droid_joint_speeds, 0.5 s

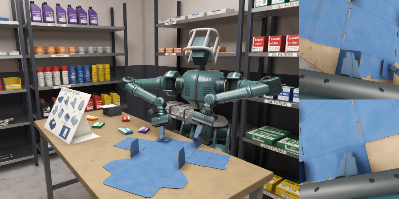R joints 95 44 -113 125 -133 54 103, 452 -91 823, 51 29 -81, 0 -94 -34, 0. L joints 104 44 -113 127 -123 60 99, 451 107 863, 51 -20 -84, 2 -97 24, 0. Torso joints 297. Base. Camera 1593 477 1303, -85 -48 -20, -49 87 -1

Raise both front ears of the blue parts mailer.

[0.00, 0.00, 0.00, 0.00, 0.00, 0.00, 0.00, 1.00, -0.29, -0.09, 0.00, -0.09, -0.33, -0.13, 0.20, 1.00, 0.000, 0.000, 0.000, 0.000]
